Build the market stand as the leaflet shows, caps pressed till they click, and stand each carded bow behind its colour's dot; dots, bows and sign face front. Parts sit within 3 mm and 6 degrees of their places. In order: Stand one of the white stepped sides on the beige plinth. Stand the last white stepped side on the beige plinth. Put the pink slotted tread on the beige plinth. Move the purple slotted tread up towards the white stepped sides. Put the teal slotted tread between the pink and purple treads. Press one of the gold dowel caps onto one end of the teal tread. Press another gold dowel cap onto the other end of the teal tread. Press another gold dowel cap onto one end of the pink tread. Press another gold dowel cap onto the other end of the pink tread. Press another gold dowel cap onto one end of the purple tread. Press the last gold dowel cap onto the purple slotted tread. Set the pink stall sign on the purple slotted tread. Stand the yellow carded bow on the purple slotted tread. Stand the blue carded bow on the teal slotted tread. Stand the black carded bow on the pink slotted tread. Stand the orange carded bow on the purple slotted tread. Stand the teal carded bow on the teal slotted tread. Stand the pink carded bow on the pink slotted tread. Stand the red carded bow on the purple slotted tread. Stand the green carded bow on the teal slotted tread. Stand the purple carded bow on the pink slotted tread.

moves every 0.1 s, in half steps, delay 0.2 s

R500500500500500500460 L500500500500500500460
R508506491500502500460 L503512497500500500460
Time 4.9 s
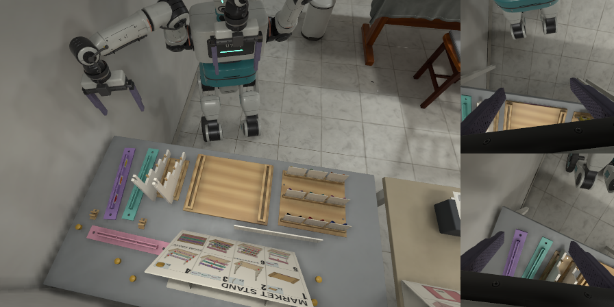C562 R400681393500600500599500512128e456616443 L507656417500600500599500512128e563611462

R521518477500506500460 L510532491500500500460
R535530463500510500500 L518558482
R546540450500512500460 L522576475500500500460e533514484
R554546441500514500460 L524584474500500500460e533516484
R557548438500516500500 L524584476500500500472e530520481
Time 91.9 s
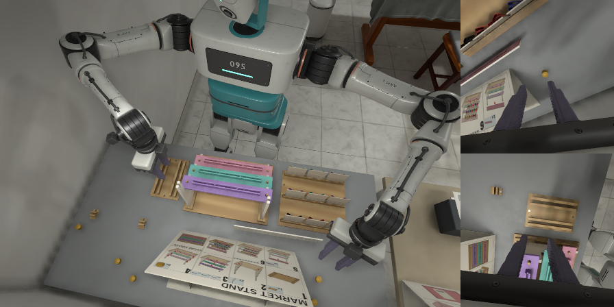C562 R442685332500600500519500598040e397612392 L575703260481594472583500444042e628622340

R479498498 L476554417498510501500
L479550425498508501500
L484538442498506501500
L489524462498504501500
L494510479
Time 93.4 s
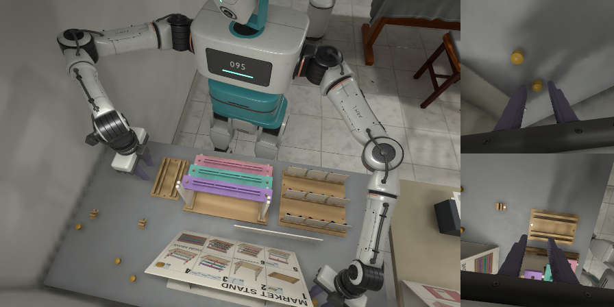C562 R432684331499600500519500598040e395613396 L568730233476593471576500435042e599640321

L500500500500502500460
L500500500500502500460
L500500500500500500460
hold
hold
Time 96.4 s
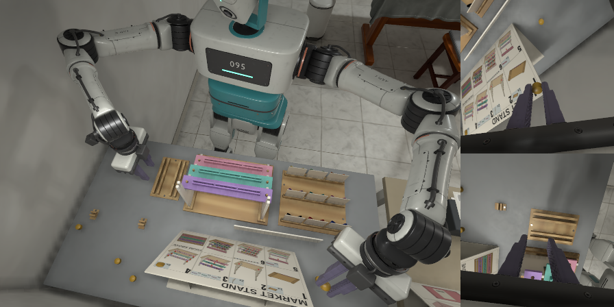C562 R432684331500600500519500598040e395613396 L555659247474593473570499428019e610606329

L436520566500512500500e511494509
L430520574501514502500e509492508
L427522579501516502500e503496503
L427522579500516500500e496496499
L426522577502514499500e486494494
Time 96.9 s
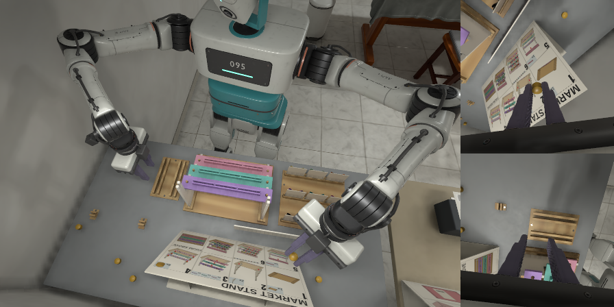C562 R432683331500600500519500598040e395613396 L538664264471593476562499421019e612605331

L424520578502514501500e481492491
L427520579502516501500e476490490
L427520579500516500500
L426522577500514500500
L426522577501514502500
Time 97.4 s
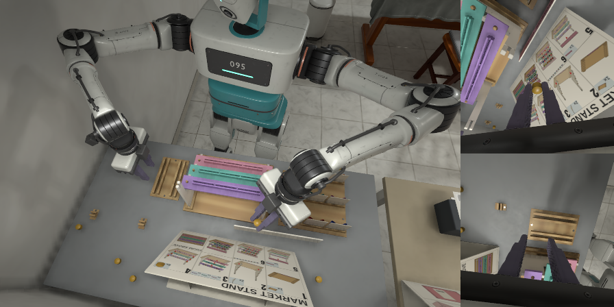C562 R432684331499600500519500598040e395613396 L517669286468593481550499413019e608603330

L424520578501514502500e450484485
L427520579502516499500e442482485
L427520579502516499500e434486486
L426522577501514502500e432490488
L426520577501514502500e428490489
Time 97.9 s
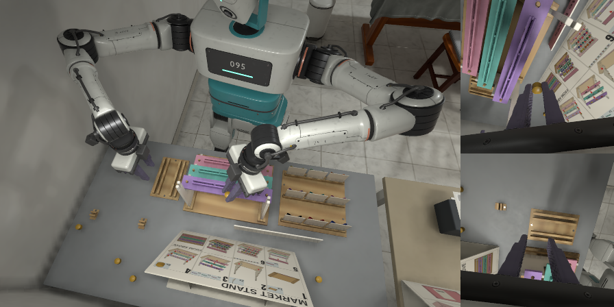C562 R432684331499600500519500598040e395613396 L497675308466593486537499407019e595599326

L426520577501514502500e423492493
L428524577500514500500e418496496
L432528574500514500500e418502498
L443530562501512502500e430504501
L455534546501510502500
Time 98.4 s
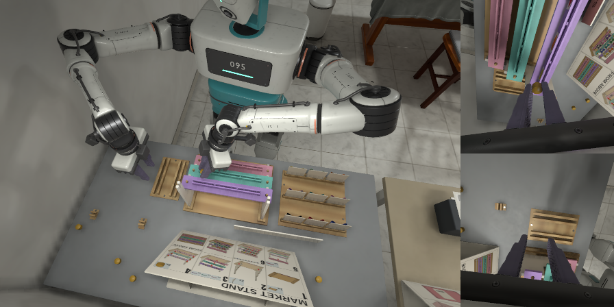C562 R432684331499600500519500598040e395613396 L476682330465593491524499403019e573597323

L470536533
L479536523501504502500
L485542515500504500500
L489550512
L492546509500502500500
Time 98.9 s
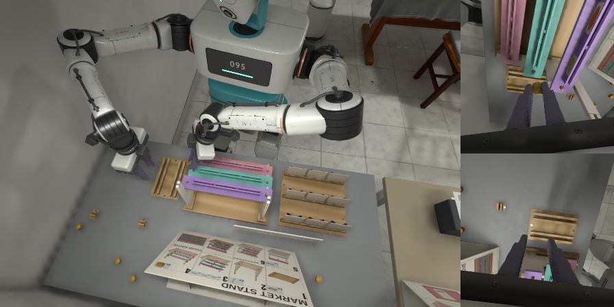C562 R432684331499600500519500598040e395613396 L466692341463593493517500401019e558600324

L497538503
R500500500 L500522500
hold
hold
hold
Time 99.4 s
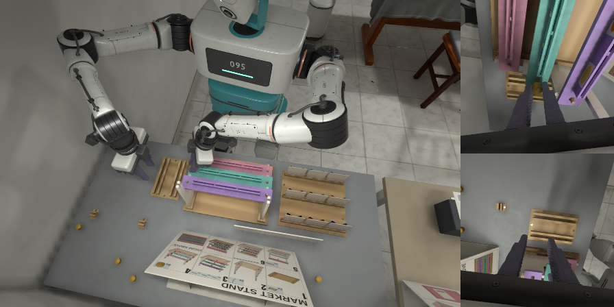C562 R432684331499600500519500598040e395613396 L465702342463593494516500401019e553606322

L502502499
L504506499e501496502
L504508499
L500508500
L500510500
L500512500
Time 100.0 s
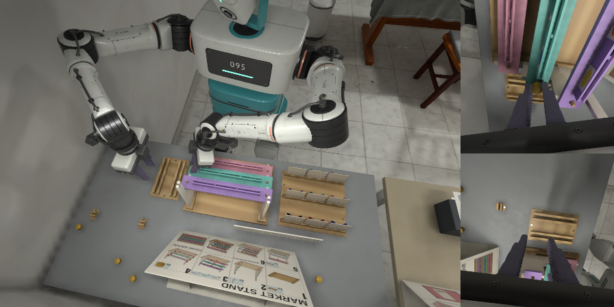C562 R432684331500600500519500598040e395613396 L465703342463593494516500401019e553605323

L501512502
L502514501
L502512501
L504514501
L504518501
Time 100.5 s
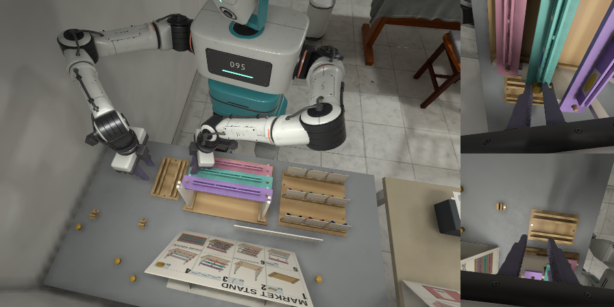C562 R432684331499600500519500598040e395613396 L465705342463593494516500401019e552607322

L506522500
L506528500
L506530500
L499500498500500500500
L502500499501500498500
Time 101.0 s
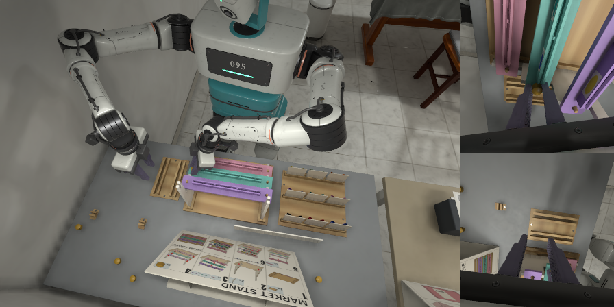C562 R432684331499600500519501598040e395613396 L465706342462592493516500401019e552608322

hold
hold
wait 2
L502502501499500498510
L502502501499498498506
hold
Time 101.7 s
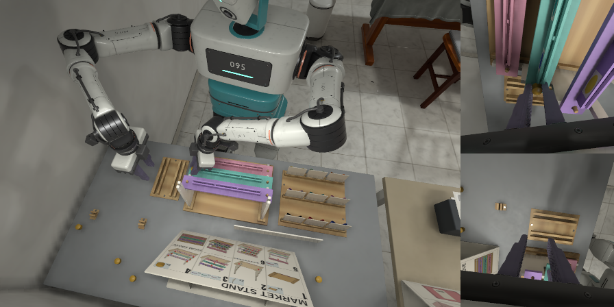C562 R432684331500600500519500598040e395613396 L465706342462592494516500401019e552608322

hold
L502500501
L500482500
L499456498500500500517
L501432498
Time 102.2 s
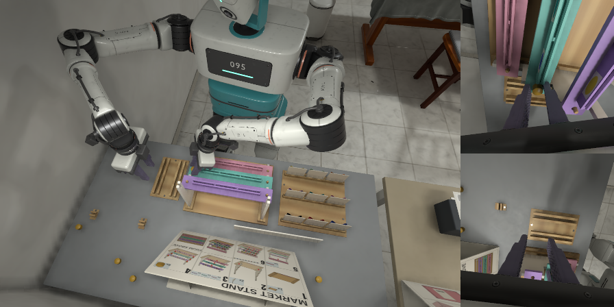C562 R432684331499600500519500598040e395613396 L466706342463593493517500401025e552608322

L505420496e528456511
L510430491500498500500
L517452485500494500500
L532468472502490499500
L546474458500486500500
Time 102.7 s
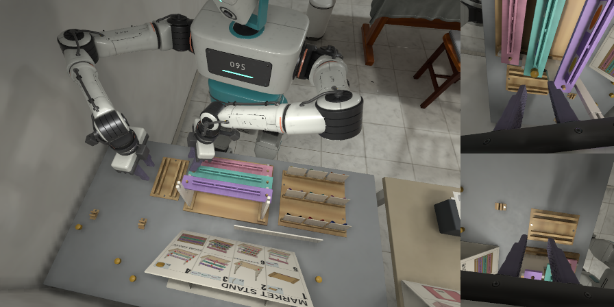C562 R432684331500600500519500598040e395613396 L467689341463593493517499402042e558599324

L561478443500482500500
L573480434499478498500e580490502
L580480429499476498500e583492508
L582482429500476500500e584498511
L578482430502476499500e577502514
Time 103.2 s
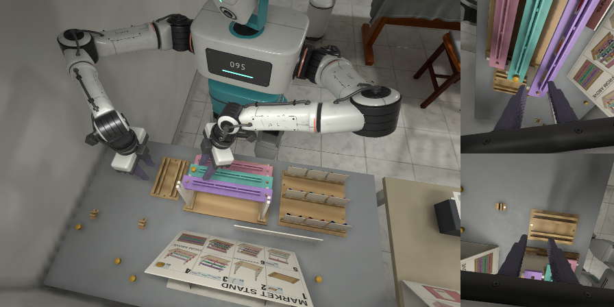C562 R432684331500600500519500598040e395613396 L481681328464593488532500405042e576596324

L576482433501478496500e566504514
L563486445500482494500e548504514
L547490462502486493500e527502509
L542492465506486492500e516500506
L545494462507486490500
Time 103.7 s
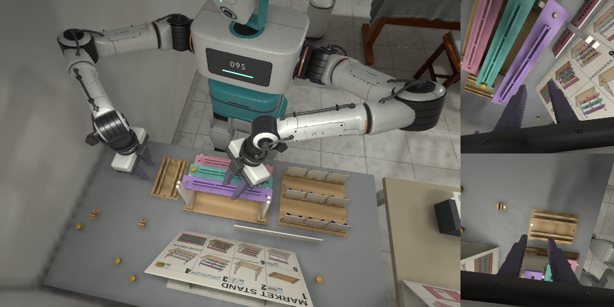C562 R432684331500600500519500598040e395613396 L502677310469593482551500414042e596597327

L546496464507488488500
L543498467507488488500
L543502467507488490500
L550506463509486489500
L553512460509484489500e502504499
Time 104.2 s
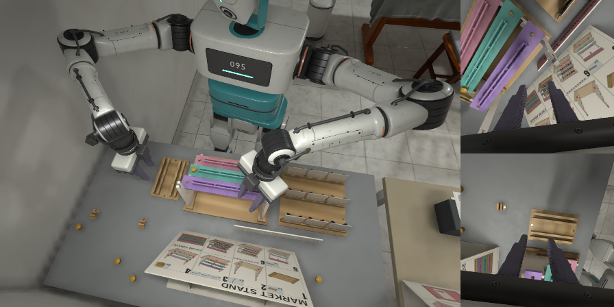C562 R432684331499600500519500598040e395613396 L514675300480597485561500421042e600598328

L551516461509486489500
L546518464509488489500
L541518468507488490500
L541520470507490490500
L545520467508490491500
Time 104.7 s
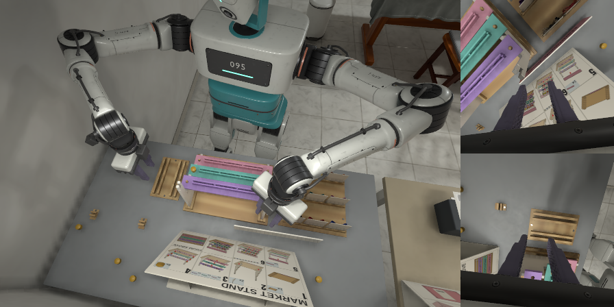C562 R432684331499600500519500598040e395613396 L528678290492599492571501430042e600600327

L545520467507494494500
L541518468505498495500e499508496
L549522459e501510496
L559528446501500498500e510520497
L572536438e511528495
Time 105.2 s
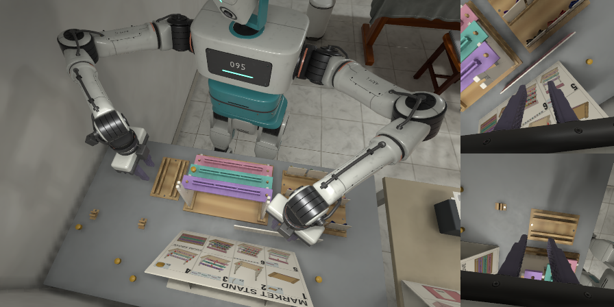C562 R432684330499600500519500598040e395613396 L540684281499600499576500435042e600604325

L575540435e510536493
L573544436e510548491
L572550438
L563562445
L554574449
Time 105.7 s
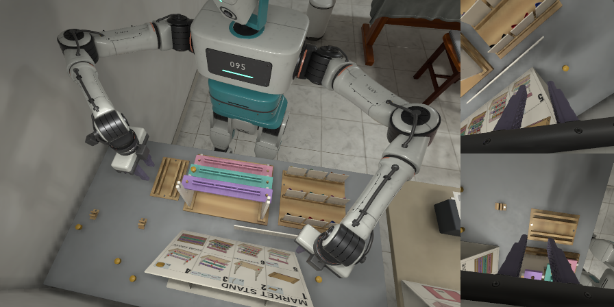C562 R432684331499600500519501598040e395613396 L559694264500600501576500435042e602613324

L544582458
L534584467
L519572480
L507552490
L501526496
